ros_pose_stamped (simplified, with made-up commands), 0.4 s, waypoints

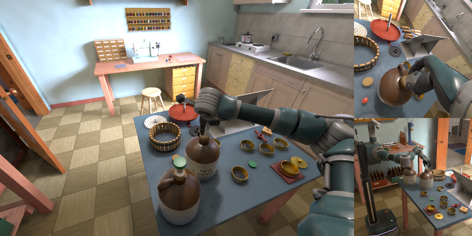R 533 -319 260, 4 4 -100, 65 -76 0, 23, tips 16 24 124, 24 60 124, 7 65 123, -10 43 55, -22 42 50. Base. Camera 129 -33 678, 75 -29 -60, -37 -93 0
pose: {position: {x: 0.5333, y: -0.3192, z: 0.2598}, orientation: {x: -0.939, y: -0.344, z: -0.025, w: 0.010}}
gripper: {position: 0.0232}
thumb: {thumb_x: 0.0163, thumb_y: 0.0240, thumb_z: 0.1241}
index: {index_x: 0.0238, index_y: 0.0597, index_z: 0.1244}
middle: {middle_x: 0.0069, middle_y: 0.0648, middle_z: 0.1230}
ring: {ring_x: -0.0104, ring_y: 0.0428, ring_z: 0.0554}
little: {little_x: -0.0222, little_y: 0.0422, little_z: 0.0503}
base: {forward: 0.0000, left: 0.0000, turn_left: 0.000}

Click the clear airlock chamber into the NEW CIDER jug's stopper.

pose: {position: {x: 0.5321, y: -0.3207, z: 0.2613}, orientation: {x: -0.940, y: -0.342, z: -0.015, w: 0.011}}
gripper: {position: 0.0084}
thumb: {thumb_x: 0.0201, thumb_y: 0.0654, thumb_z: 0.1067}
index: {index_x: 0.0205, index_y: 0.0426, index_z: 0.1172}
middle: {middle_x: 0.0056, middle_y: 0.0469, middle_z: 0.1161}
ring: {ring_x: -0.0102, ring_y: 0.0426, ring_z: 0.0556}
little: {little_x: -0.0216, little_y: 0.0417, little_z: 0.0507}
base: {forward: -0.0001, left: -0.0001, turn_left: 0.000}
